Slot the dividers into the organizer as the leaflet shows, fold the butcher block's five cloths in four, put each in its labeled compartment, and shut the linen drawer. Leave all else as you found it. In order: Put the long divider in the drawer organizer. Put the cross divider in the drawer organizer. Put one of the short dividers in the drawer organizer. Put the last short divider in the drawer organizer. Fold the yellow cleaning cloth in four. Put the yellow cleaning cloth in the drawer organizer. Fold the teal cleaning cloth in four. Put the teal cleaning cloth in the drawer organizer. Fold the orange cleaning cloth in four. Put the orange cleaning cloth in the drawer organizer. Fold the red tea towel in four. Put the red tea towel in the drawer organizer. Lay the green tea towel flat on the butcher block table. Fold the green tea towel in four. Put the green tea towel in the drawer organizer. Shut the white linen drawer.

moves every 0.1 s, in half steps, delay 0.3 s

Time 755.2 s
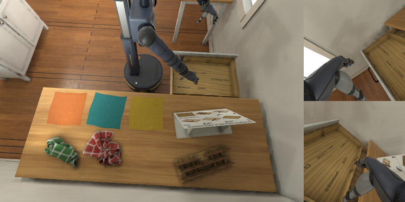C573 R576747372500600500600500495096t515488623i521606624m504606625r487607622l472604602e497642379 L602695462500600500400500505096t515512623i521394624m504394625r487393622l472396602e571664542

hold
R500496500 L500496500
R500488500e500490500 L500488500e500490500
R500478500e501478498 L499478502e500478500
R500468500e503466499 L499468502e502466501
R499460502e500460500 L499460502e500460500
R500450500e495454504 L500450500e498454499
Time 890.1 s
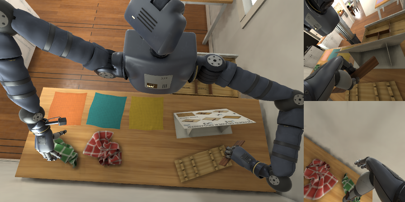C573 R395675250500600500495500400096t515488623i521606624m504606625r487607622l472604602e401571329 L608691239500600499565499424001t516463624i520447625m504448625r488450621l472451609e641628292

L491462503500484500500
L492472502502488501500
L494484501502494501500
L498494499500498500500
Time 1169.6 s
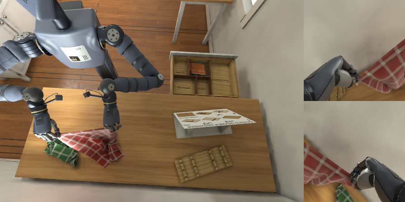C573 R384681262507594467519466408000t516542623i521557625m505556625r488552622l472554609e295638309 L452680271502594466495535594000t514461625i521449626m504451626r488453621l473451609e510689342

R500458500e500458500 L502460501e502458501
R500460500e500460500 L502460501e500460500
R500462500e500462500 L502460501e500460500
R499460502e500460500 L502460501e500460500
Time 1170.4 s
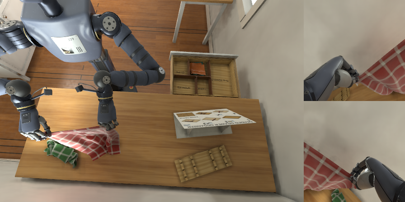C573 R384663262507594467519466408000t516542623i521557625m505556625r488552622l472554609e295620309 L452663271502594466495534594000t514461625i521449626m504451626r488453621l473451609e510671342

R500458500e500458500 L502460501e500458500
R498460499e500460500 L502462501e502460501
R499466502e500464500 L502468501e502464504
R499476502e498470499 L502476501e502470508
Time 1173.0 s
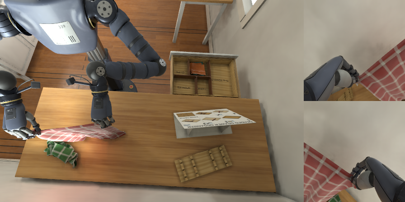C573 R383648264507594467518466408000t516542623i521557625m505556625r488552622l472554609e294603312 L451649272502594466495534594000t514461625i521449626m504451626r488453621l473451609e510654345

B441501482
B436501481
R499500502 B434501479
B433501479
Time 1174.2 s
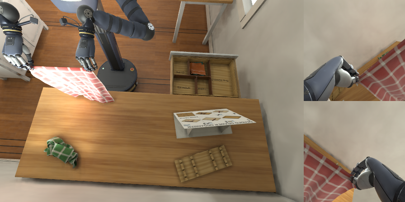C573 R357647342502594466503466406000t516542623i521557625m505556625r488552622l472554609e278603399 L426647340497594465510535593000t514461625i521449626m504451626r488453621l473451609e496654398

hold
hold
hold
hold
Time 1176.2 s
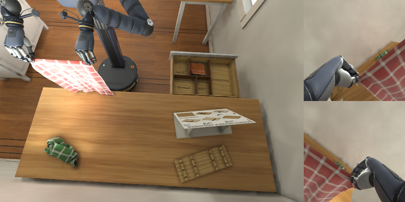C573 R356648351501594466502466406000t516542623i521557625m505556625r488552622l472554609e277603413 L424648347496594466512534593000t514461625i521449626m504451626r488453621l473451609e494654407

hold
hold
hold
hold
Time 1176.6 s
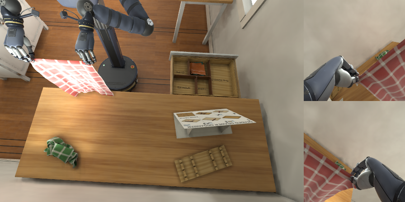C573 R356648351501594466502466406000t516542623i521557625m505556625r488552622l472554609e277603413 L424648347496594466512534593000t514461625i521449626m504451626r488453621l473451609e494654407

hold
hold
hold
hold
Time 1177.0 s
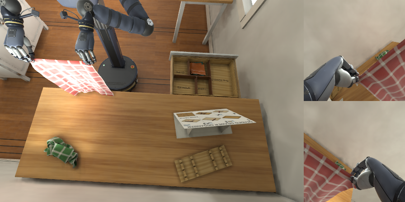C573 R356648351501594466502466406000t516542623i521557625m505556625r488552622l472554609e277603413 L424648347496594466512534593000t514461625i521449626m504451626r488453621l473451609e494654407

hold
hold
hold
R505498513503500499500 L507498512503500499500
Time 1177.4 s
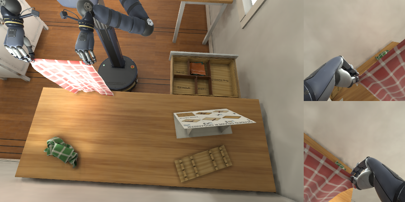C573 R356648351501594466502466406000t516542623i521557625m505556625r488552622l472554609e277603413 L424648347496594466512534593000t514461625i521449626m504451626r488453621l473451609e494654407

R512498525507500500500 L512498525506500499500
R517498536507500500500 L519498537508500498500
R521500541507500500500 L523500542508500498500
R523504542507500500500 L525506541508500498500
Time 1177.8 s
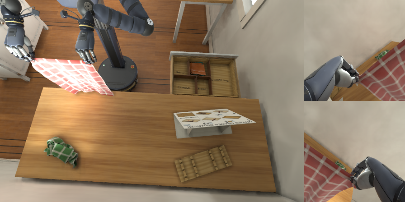C573 R357648353501595468501468405000t516542623i521557625m505556625r488552622l472554609e277602412 L425648349496595468512533594000t514461625i521449626m504451626r488453621l473451609e495654408

R524512540509500501500 L525514538507500500500
R524522533509500501500e521494483 L524522536508500498500
R524528528509500501500 L526528529508500498500
R523534523507500500500 L526534522508500498500
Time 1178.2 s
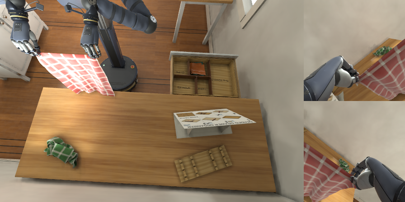C573 R361648361501596472501472404000t516542623i521557625m505556625r488552622l472554609e279601411 L429649357497596472512528595000t514461625i521449626m504451626r488453621l473451609e499653411

R522540517507500500500 L523538516510500499500
R518538512509500501500 L518536512510500499500
R513530509509500501500 L516530508508500498500
R507516504 L509518504
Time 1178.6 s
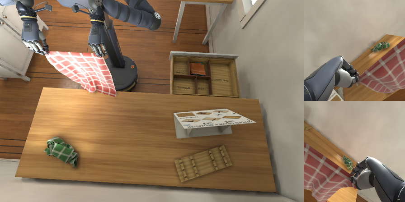C573 R366655367501598478502478402000t516542623i521557625m505556625r488552622l472554609e284602407 L434655363497598478512522597000t514461625i521449626m504451626r488453621l473451609e505654418

R502506501
hold
hold
hold
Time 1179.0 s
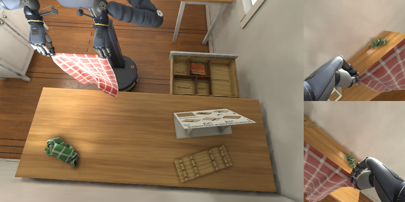C573 R369660369500599483502483402000t516542623i521557625m505556625r488552622l472554609e288605403 L437660365498598483512518598000t514461625i521449626m504451626r488453621l473451609e508654423

hold
hold
R500506500e499502502 L500506500e502504501
R499516502e499514502 L500518500e502514501
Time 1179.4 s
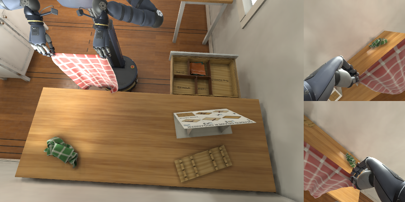C573 R369661369500598483502483402000t516542623i521557625m505556625r488552622l472554609e288605403 L437660365498598483512518598000t514461625i521449626m504451626r488453621l473451609e508654423

R497528501e499528502 L500530500e500528500
R498540499e497538501 L500540500e502538501
R498548499e500546500 L500548500e502544504
R500550500e500548500 L500550500e502544504
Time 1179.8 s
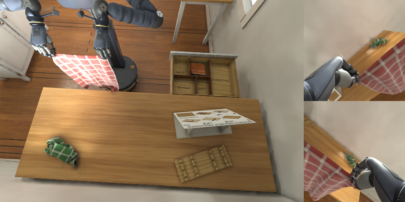C573 R369663369500598483502483402000t516542623i521557625m505556625r488552622l472554609e288606403 L437663365498598483512518598000t514461625i521449626m504451626r488453621l473451609e509656423

R500548500e500546500 L502548501e501544503
R499548502e500546500 L502546501e501544503
R499542502e499542502 L502540501e500542500
R499540502e499542502 L500540500e499542497
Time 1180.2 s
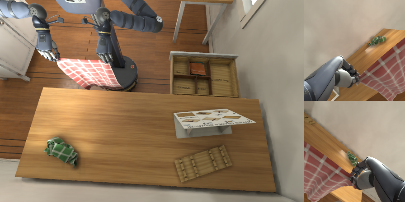C573 R369673368500598483502483402000t516542623i521557625m505556625r488552622l472554609e288615403 L437673365498598483512517598000t514461625i521449626m504451626r488453621l473451609e509665424

R500544500e499544502 L500544500e500544500
R500546500e499546502 L500546500e501544503
R500540500e499542502 L502540501e500542500
R500538500e499540502 L502540501e501542498
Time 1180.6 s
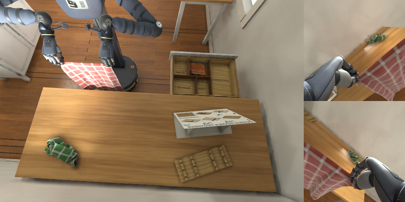C573 R369683369500598483502483402000t516542623i521557625m505556625r488552622l472554609e288625403 L437683365498598483512518598000t514461625i521449626m504451626r488453621l473451609e509674424

R499542502e499544502 L500544500e500544500
R499544502e497544501 L500544500e500542500
R498542499e497542501 L500542500e500542500
R498542499e499542502 L500540500e500542500
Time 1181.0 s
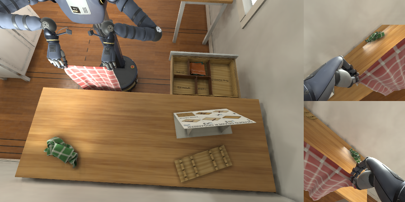C573 R369692368500598483502483402000t516542623i521557625m505556625r488552622l472554609e288634403 L437692365498598483512518598000t514461625i521449626m504451626r488453621l473451609e509684424

R500540500e499542502 L502540501e500542500
R499542502e499542502 L502542501e500542500
R499538502e499540502 L500538500e499542497
R500530500e498534503 L500530500e497538493
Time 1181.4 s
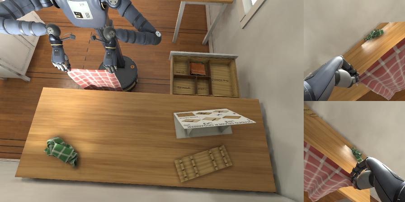C573 R369701368500598483502483402000t516542623i521557625m505556625r488552622l472554609e288643403 L437701365498598483512518598000t514461625i521449626m504451626r488453621l473451609e509693424

R500518500e498522503 L500518500e499524494
hold
hold
R499500502
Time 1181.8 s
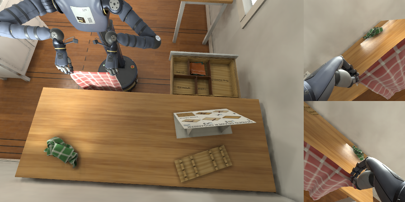C573 R369709368500598483502483402000t516542623i521557625m505556625r488552622l472554609e288652403 L437709365498598483512518598000t514461625i521449626m504451626r488453621l473451609e509702423

hold
hold
hold
hold
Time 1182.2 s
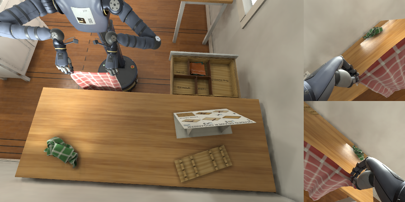C573 R369709369500598483502483402000t516542623i521557625m505556625r488552622l472554609e288653403 L437709365498598483512518598000t514461625i521449626m504451626r488453621l473451609e508703423

L502500501
hold
hold
hold
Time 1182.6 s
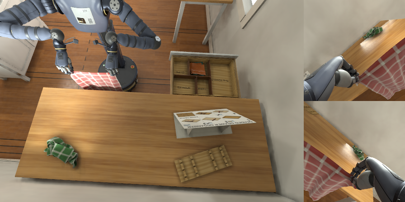C573 R369709369500598483502483402000t516542623i521557625m505556625r488552622l472554609e288653403 L437709365498598483512518598000t514461625i521449626m504451626r488453621l473451609e509703423

hold
hold
hold
hold
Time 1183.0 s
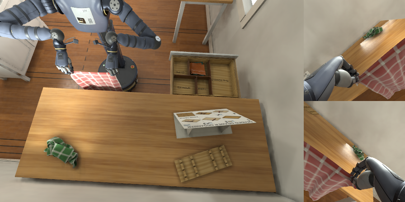C573 R369709369500598483502483402000t516542623i521557625m505556625r488552622l472554609e288653403 L437709365498598483512518598000t514461625i521449626m504451626r488453621l473451609e509703423

hold
hold
hold
hold
hold
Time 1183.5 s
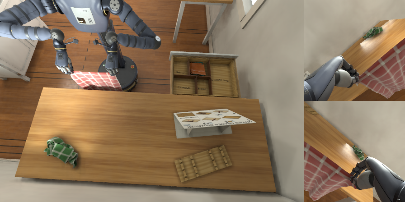C573 R369709369500598483502483402000t516542623i521557625m505556625r488552622l472554609e288653403 L437709365498598483512518598000t514461625i521449626m504451626r488453621l473451609e509703423

hold
R517506500 L518506498
R537512496 L537512496
R552514494 L554516495
R558516493500500500500 L562518494
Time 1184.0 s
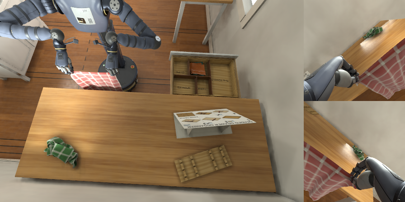C573 R369709369500598483502483402000t516542623i521557625m505556625r488552622l472554609e288653403 L437709365498598483512518598000t514461625i521449626m504451626r488453621l473451609e509703423

R564520495e566508467 L565520493
R565520493e569506469 L566520491
R562522491e568510474 L565520489
R558524486 L563522485
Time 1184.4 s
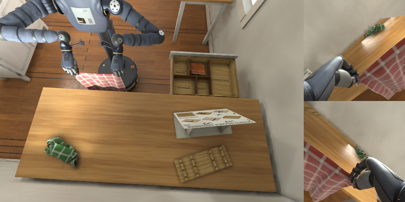C573 R379712367500599483502483401000t516542623i521557625m505556625r488552622l472554609e298655397 L447712364498598483512517598000t514461625i521449626m504451626r488453621l473451609e517698433

R550526476 L554526476
R540530466 L541530467
R526534455 L527532456
R515532445 L517534446
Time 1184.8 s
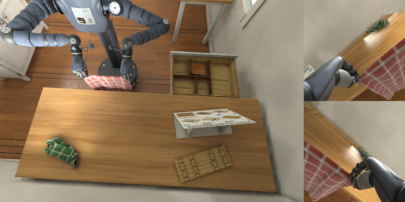C573 R392717365500599483502483401000t516542623i521557625m505556625r488552622l472554609e312657391 L460717361498598483512517598000t514461625i521449626m504451626r488453621l473451609e524688446

R505530438e507516497 L508532438
R500528435e508510498 L503528435
R497526433 L501524433
R495522432 L500522432
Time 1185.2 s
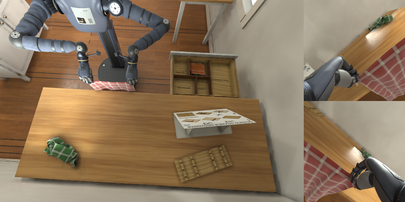C573 R399723356500599483502483401000t516542623i521557625m505556625r488552622l472554609e319662389 L467724353498599483512517598000t514461625i521449626m504451626r488453621l473451609e523691445

R495520429 L498518431
R493520428 L495520432
R492520430e514512497 L495520432e462516453
R494520431e521510497 L497522433
